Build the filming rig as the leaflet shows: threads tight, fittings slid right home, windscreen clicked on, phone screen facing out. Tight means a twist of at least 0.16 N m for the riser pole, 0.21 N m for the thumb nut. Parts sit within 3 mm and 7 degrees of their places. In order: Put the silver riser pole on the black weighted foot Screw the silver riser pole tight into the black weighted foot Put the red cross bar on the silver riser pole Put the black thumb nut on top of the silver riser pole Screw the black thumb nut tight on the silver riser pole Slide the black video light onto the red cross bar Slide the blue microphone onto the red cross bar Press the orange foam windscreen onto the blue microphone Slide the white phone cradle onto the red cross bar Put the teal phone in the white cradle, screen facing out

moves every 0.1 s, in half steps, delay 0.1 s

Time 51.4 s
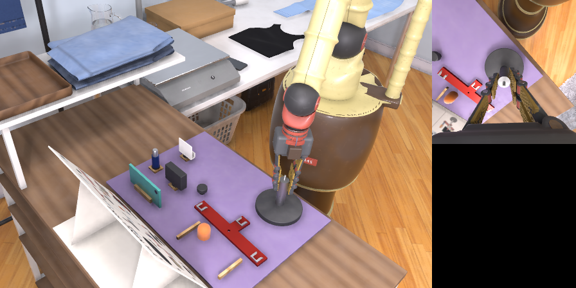C539 R554704466499600500600501500026e581549519

hold
hold
hold
R500498502500526500500
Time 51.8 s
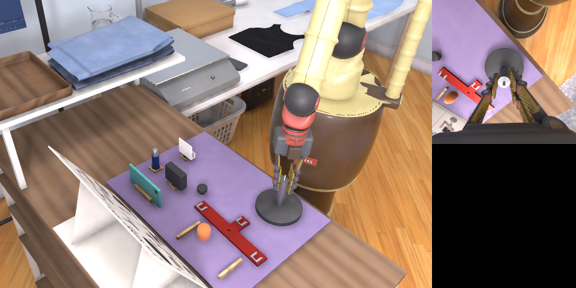C539 R554704466499600500600501500025e581549519

R500498502500572500500
R500498502500606500500
R500498502500618500500
R500498502500620500500
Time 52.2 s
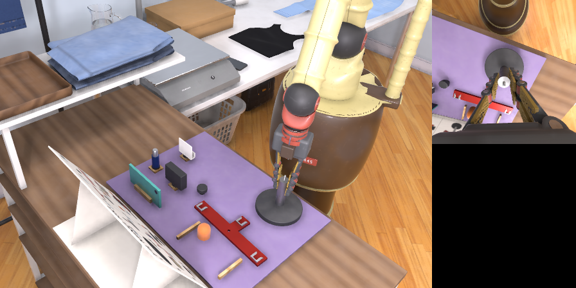C539 R554704466500600500585500447025e581549519

R500498502500622500500
R500498502500622500500
R498498502500622500500
R498498502500622500500
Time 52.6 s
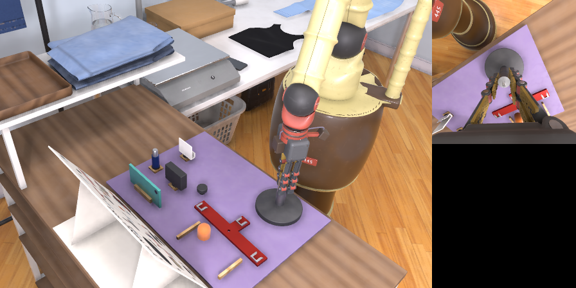C539 R554704466500600500502500400025e581549519

R498498502500624500500
R498498502500624500500
R500498502502622500500
R500498502502596500500
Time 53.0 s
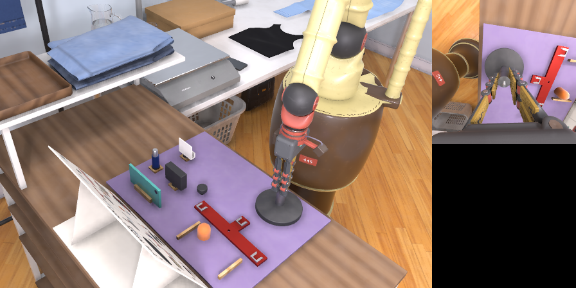C539 R554704466501600500432500427026e581549519

R500498502500550502500
hold
hold
hold
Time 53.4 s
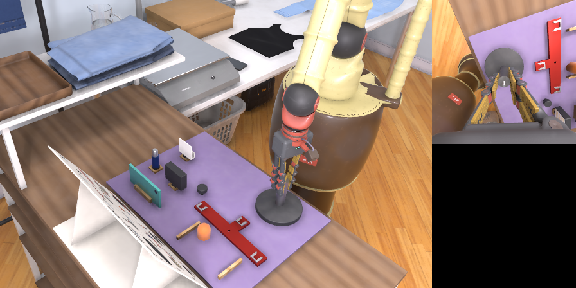C539 R554704466500600500412500452025e581549519

R500498502500502500519
hold
hold
hold
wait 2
